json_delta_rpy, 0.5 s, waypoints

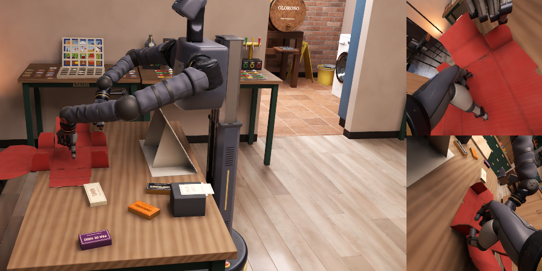R 427 -178 86, 18 2 -98, 17 98 5, 11, tips 17 29 107, 17 66 108, 6 44 75, -10 40 66, -21 39 60. L 567 -79 29, 0 3 -100, -6 100 3, 70, tips 15 12 123, 15 -102 125, 6 -44 74, -10 -41 66, -21 -39 60. Base. Camera 678 1772 790, -34 -87 -35, -94 34 5

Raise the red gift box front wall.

{"right": {"position": {"x": -0.7, "y": -1.9, "z": -36.0}, "grip": 0.02, "thumb": {"thumb_x": 0.0, "thumb_y": 4.7, "thumb_z": 0.0}, "index": {"index_x": 0.9, "index_y": -9.7, "index_z": 0.1}, "middle": {"middle_x": -0.5, "middle_y": 0.0, "middle_z": -0.1}, "ring": {"ring_x": -0.5, "ring_y": 0.0, "ring_z": -0.1}, "little": {"little_x": 0.3, "little_y": -0.3, "little_z": 0.2}}, "left": {"position": {"x": 0.0, "y": 0.0, "z": -32.0}, "grip": 0.74, "thumb": {"thumb_x": 0.1, "thumb_y": 0.8, "thumb_z": -0.6}, "index": {"index_x": 0.0, "index_y": -3.8, "index_z": -1.5}, "middle": {"middle_x": 0.0, "middle_y": 0.0, "middle_z": 0.1}, "little": {"little_x": 0.3, "little_y": 0.0, "little_z": 0.1}}}
